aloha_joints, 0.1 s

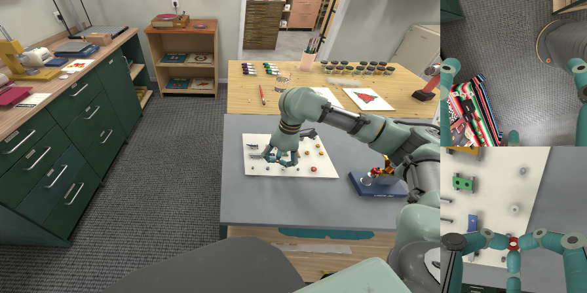R joints 62 61 -63 109 119 -119 -57, 447 -350 61, 0 0 -100, -78 62 0, 14, tips 0 -15 133, 13 7 132, -12 7 133. L joints 3 135 5 100 -79 109 -115, 337 444 397, 0 0 -100, 0 -100 0, 142, tips 0 82 147, 71 -41 147, -71 -41 147. Torso joints 408. Base. Head -18 45. Camera 103 -24 566, 67 -22 -71, -31 -95 0
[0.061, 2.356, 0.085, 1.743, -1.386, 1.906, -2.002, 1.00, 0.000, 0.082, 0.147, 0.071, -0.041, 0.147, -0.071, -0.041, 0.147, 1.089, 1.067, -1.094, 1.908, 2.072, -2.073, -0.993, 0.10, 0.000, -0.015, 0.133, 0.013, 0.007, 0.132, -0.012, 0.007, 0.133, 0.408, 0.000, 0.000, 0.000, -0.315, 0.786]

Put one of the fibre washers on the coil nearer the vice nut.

[0.061, 2.355, 0.085, 1.743, -1.386, 1.906, -2.002, 1.00, 0.000, 0.082, 0.147, 0.071, -0.041, 0.147, -0.071, -0.041, 0.147, 1.099, 1.229, -1.057, 1.957, 2.158, -2.076, -1.085, 0.00, 0.000, -0.012, 0.130, 0.008, 0.004, 0.129, -0.008, 0.005, 0.130, 0.408, 0.000, 0.000, 0.000, -0.314, 0.786]
